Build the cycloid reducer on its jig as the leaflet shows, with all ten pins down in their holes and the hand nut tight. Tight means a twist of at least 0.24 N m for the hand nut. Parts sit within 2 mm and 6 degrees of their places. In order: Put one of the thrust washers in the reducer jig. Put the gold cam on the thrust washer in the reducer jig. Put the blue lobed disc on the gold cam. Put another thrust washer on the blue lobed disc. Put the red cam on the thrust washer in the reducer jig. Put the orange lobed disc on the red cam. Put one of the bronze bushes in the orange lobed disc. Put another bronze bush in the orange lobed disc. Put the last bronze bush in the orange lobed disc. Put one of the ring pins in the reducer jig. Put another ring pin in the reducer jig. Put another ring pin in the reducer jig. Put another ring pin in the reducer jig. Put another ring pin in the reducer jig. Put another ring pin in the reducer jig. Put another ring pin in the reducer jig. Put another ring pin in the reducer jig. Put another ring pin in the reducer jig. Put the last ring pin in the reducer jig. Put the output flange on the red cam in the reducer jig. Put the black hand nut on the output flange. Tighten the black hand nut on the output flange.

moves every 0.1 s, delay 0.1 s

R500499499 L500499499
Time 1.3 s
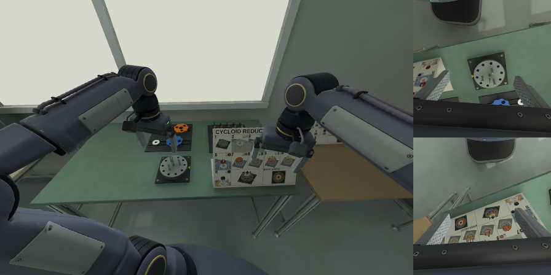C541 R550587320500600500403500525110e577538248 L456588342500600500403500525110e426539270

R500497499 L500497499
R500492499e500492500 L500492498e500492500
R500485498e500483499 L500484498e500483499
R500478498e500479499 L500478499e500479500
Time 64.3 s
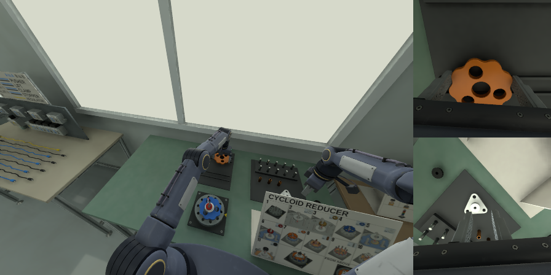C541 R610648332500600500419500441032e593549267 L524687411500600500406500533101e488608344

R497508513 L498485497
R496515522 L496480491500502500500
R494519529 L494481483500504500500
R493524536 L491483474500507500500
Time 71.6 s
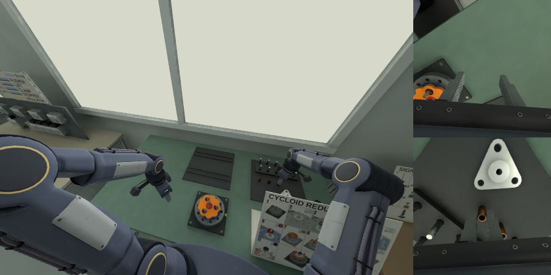C541 R606682364500600501420500441015e596577301 L448654332502600501432500573059e429539279

L446494506500490501500
L445493506500491501500
L446494507499491501500
L447494506499491501500
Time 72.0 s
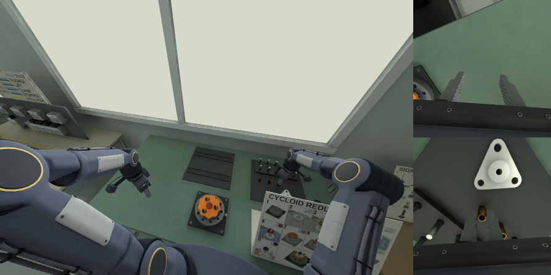C541 R606682364500600501420500441015e596577301 L425651334501600501422500563059e428539276

L450495505500491501500
L458495504500492501500
L468496504500494501500
L477497502500496501500
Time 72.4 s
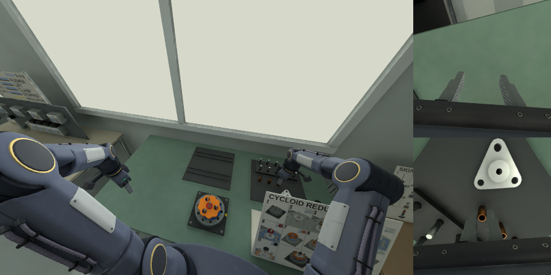C541 R606682364500600501420500441015e596577301 L402649337501600500414500551059e427541283

L487498501
hold
L499499499
hold
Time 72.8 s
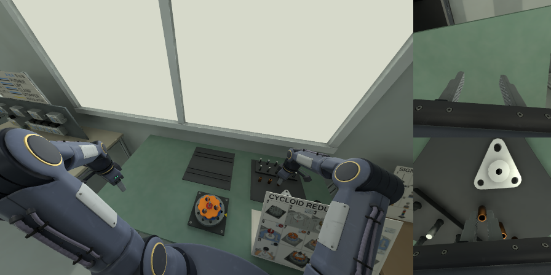C541 R606682364500600501420500441015e596577301 L397649338500600500413500549059e426541284

hold
hold
hold
R501499499 L501499499
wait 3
R500492499
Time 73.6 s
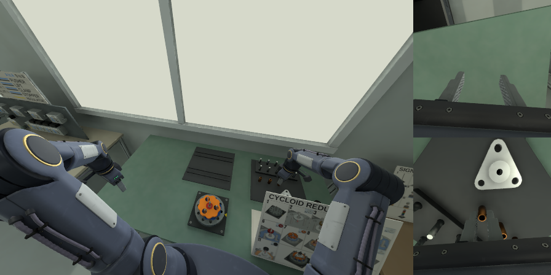C541 R606682364500600501420500441015e596577301 L397648338500600500413500549059e427541284

R500484499
R497473499
R493466499
R484462499
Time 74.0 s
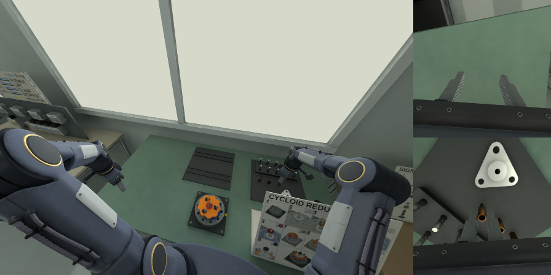C541 R606675364500600501420500441015e595573299 L397648338500600500413500549059e426541284

R472463499
R461473498499501500500
R453485498
R450494498500501500500
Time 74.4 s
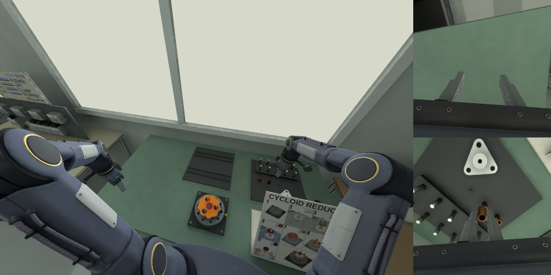C541 R594661364500600500419500441015e589564295 L397648338500600500413500549059e427541284

R448498498500502500500
R448499497
R448499495500501501500
R448500493500501501500
